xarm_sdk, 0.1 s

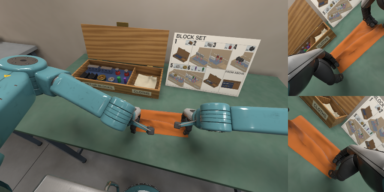R 408 -110 30, -16 -1 -99, 99 5 -16, 26, tips 16 27 124, 21 67 125, 5 69 125. L 362 102 43, -16 -1 -99, -99 -6 16, 27, tips 16 -28 123, 21 -69 124, 4 -71 125. Base. Head 12 48. Camera 149 17 492, 66 14 -74, 21 -98 0
right.set_servo_cartesian([407.9, -110.4, 30.2, -170.6, 0.0, 93.1])
right.set_gripper_position(233)
right.move_thumb(15.6, 26.9, 123.9)
right.move_index(20.9, 67.4, 124.9)
right.move_middle(4.5, 69.0, 125.1)
left.set_servo_cartesian([361.6, 101.5, 43.2, 170.7, 0.1, -86.7])
left.set_gripper_position(237)
left.move_thumb(15.7, -27.9, 123.2)
left.move_index(21.0, -68.7, 124.4)
left.move_middle(4.0, -70.7, 124.5)
base.move(0.0, 0.0, 0.0)
head.move(12.1, 47.9)

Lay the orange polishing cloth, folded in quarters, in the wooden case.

right.set_servo_cartesian([412.5, -110.5, 44.2, -171.1, 0.0, 93.1])
right.set_gripper_position(254)
right.move_thumb(15.5, 24.4, 124.1)
right.move_index(20.9, 69.6, 125.2)
right.move_middle(3.5, 69.5, 125.1)
left.set_servo_cartesian([374.7, 101.3, 52.5, 172.0, 0.3, -86.7])
left.set_gripper_position(239)
left.move_thumb(15.3, -27.7, 124.0)
left.move_index(21.0, -68.0, 125.3)
left.move_middle(4.0, -69.3, 125.0)
